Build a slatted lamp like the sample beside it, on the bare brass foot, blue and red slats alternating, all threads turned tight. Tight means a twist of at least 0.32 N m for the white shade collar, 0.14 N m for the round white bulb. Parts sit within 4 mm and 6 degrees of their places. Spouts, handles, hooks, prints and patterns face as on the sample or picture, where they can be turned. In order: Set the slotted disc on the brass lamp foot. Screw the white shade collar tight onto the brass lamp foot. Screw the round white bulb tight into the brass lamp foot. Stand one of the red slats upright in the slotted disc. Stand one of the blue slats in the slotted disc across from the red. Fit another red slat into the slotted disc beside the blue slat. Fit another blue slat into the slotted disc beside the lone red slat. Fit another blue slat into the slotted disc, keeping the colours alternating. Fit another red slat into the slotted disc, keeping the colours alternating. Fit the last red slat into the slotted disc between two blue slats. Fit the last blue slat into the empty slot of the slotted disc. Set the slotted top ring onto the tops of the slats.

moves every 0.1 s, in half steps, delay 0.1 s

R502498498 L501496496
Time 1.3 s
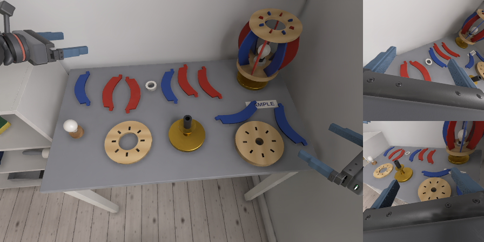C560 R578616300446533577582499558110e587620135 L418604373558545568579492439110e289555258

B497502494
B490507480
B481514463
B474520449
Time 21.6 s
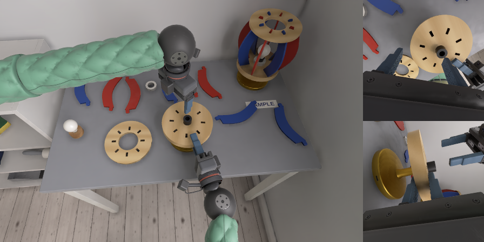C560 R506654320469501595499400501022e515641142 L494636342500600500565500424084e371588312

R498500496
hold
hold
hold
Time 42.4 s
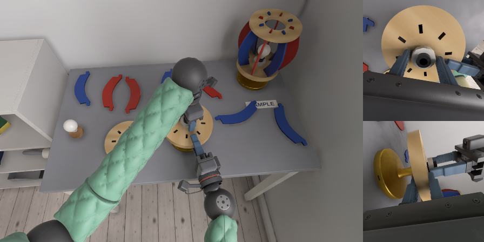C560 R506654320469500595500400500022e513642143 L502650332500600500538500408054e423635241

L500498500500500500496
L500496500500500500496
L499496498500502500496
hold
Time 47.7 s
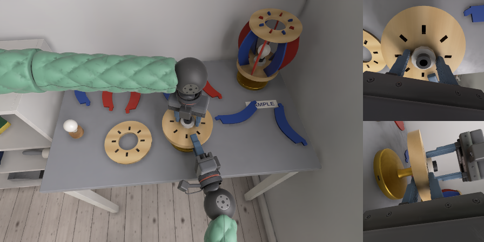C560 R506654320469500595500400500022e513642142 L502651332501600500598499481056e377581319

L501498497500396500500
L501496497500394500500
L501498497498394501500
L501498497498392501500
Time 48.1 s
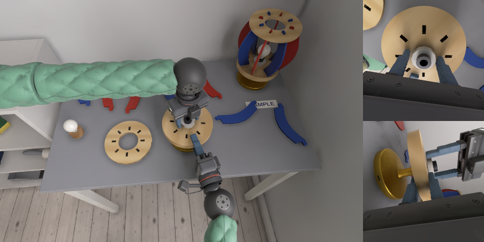C560 R506654320469500595500400500022e513642142 L502651332501600500583499556056e377589313

L501498497500396500500
L501496497501394502500e514538469
L499498498501392502500
L501498497500394500500
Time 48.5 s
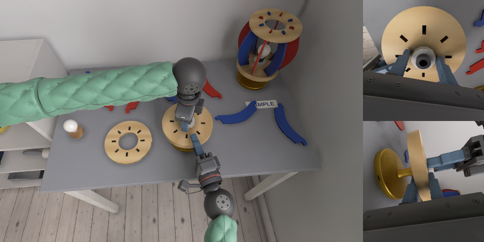C560 R506654320469500595500400500022e513642142 L502651332501600499519501598056e378598306

L499498498500392500500
L501496497500392500500
L501498497500394500500
L501498497500396500500
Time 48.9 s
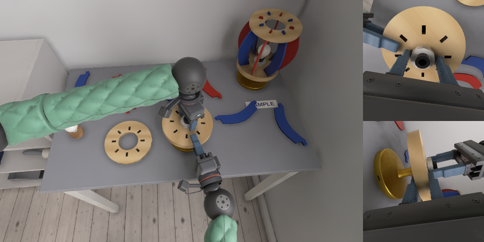C560 R506654320469500595500400500022e513642142 L502651332501600499443501582056e381607296

L501498497500396500500
L501498497498392501500
L501498497499392503500
L501496497501392502500e545542441
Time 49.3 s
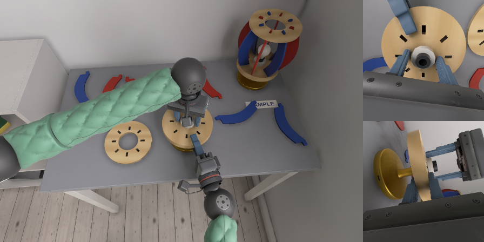C560 R506654320469500595500400500022e513642142 L502651332502600499402502519056e386618284

L501496497501394502500
L499496498500396500500
L501498497500394500500
L501498497501394502500e563530432
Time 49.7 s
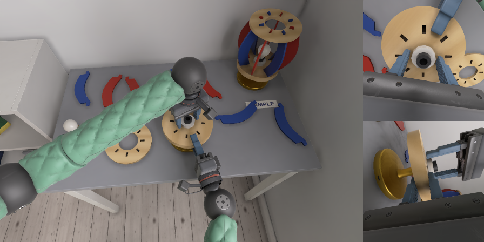C560 R506654320469500595500400500022e513642142 L502651332501600499417501444056e396627270

L501498497501394502500
L501498497501392502500
L501496497501396502500e574516433
L501496497501396502500
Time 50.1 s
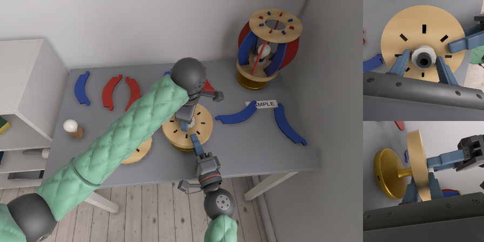C560 R506654320469500595500400500022e513642143 L502651332501600499482500402056e410633254

L501498497501418502500
L501498497501458502500e534500479
L500496500503488501500
hold
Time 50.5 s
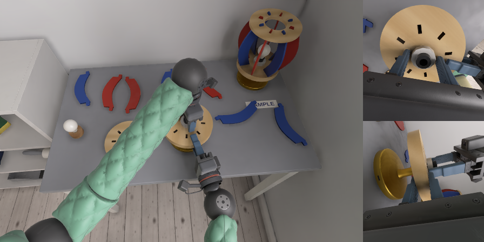C560 R506654320469500595500400500022e513642143 L502651332500600499538499407056e422635243

hold
L499496498500502500496
hold
hold
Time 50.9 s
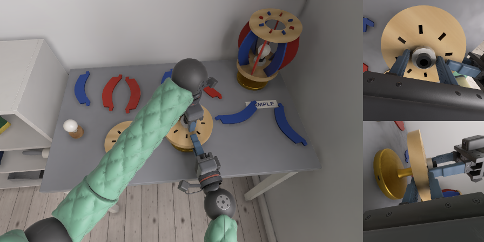C560 R506654320469500595500400500022e513642143 L502651332500600500538500408056e421635243

L499498498500500500496
hold
L499496498500500500496
hold
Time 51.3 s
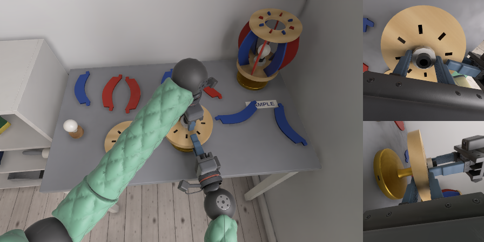C560 R506654320469500595500400500022e513642143 L502651332500600500538500407048e421635243

L499496498500500500496
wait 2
L500496500500522500500
L500496500502564499500e455492550
L500496500502596499500
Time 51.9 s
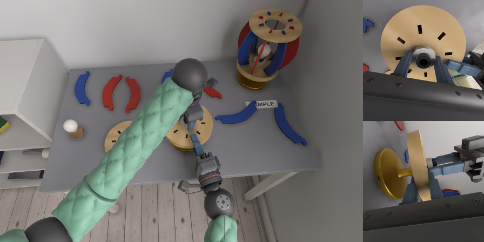C560 R506654320469500595500400500022e513642143 L502651332500600500533500406046e420635244

L500496500502604499500e430482580
L500496500502606499500
L499496498502606499500
L499496498502606499500e441466580
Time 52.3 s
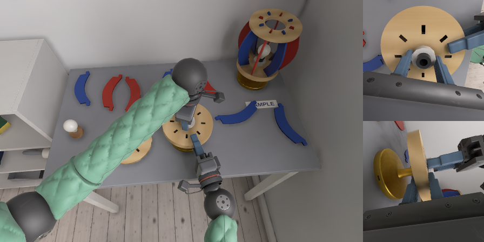C560 R506654320469500595500400500022e513642142 L502651332501600500462500408046e406632259

L499496498502606499500
L499496498502606499500
L499496498502606499500
L499496498502604499500
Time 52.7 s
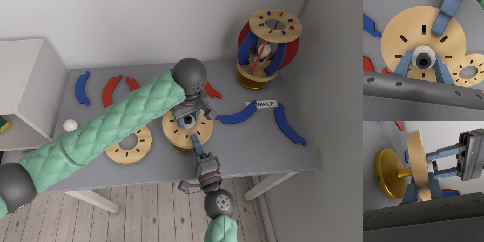C560 R506654320469500595500400500022e513642142 L502651332501600499408500461046e393625274

L499496498502606499500e461450572
L499496498502608499500
L498496496501608497500
L498496496501606497500
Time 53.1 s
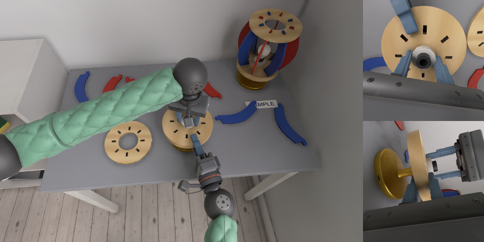C560 R506654320469500595500400500022e513642142 L502651332500600499407500536046e385615288

L498496496501604497500
L498496496502608499500
L498496496502606499500
L496496497500608500500
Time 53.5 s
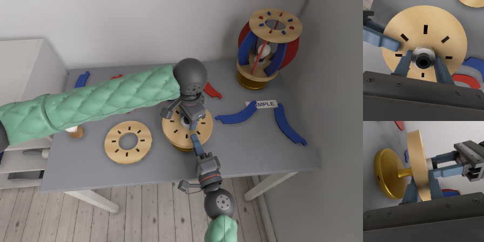C560 R506654320469500595500400500022e513642142 L502651332501600500458501591046e380605299

L497496499502608499500
L497496499502608499500
L497496499503606501500
L497496499503606501500
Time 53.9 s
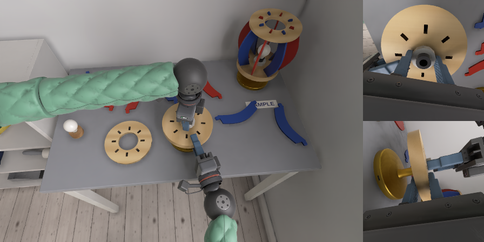C560 R506654320469500595500400500022e513642142 L502651332501600499534501594046e378595308

L497496499503608501500
L497496499502606499500
L497496499504608498500
L498496501504606498500
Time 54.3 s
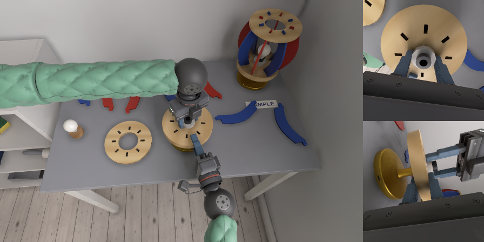C560 R506654320469500595500400500022e513642142 L502651332500600499590501544046e377587315

L500496500504606498500
L500496500502608499500
L499496498502608499500
L500496500502586499500
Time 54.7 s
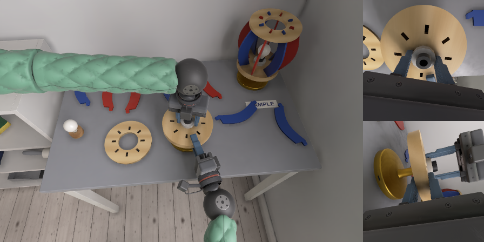C560 R506654320469500595500400500022e512642142 L502652332500600499595500470047e378579320

L499496498500548500506
hold
L498496496500506500506
hold
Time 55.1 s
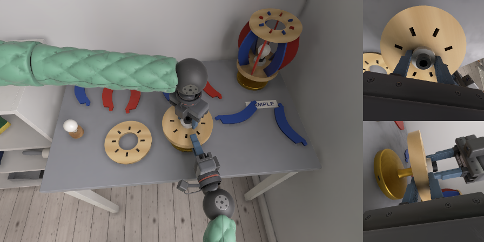C560 R505654320470500595500400500022e512642142 L502652332500600500577500436048e378575322

hold
hold
hold
L501496497500498500506
L501496497500498500510
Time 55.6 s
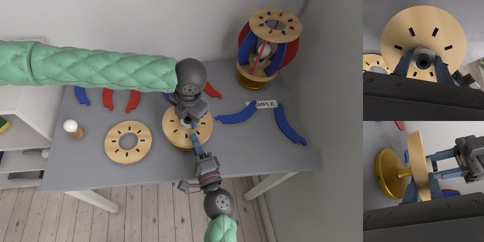C560 R505654320469500595500400500022e513642142 L502652332500600500576500435047e377575322

L501496497500500500509
hold
hold
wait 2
L501496497500476500500
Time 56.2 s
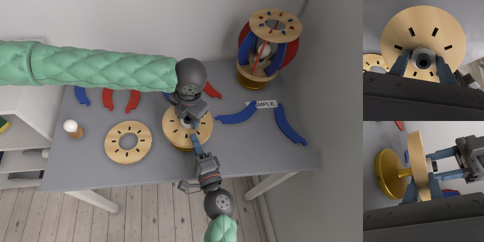C560 R505654320469500595500400500022e513642142 L502651332500600500576499435056e378575322

L501496497500438500500
L500498496500410500500
L498498496500400500500
L499498498500398500500
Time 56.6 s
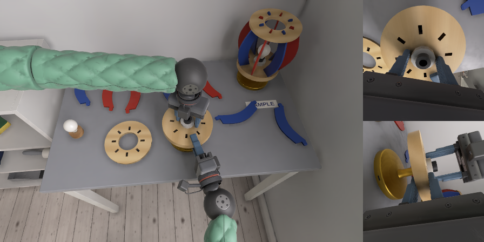C560 R505654320469500595500400500022e513642142 L502651332501600500595499469056e377579320

L499496498501398502500
L501496497498400501500
L503498496500398500500
L501498497500398500500
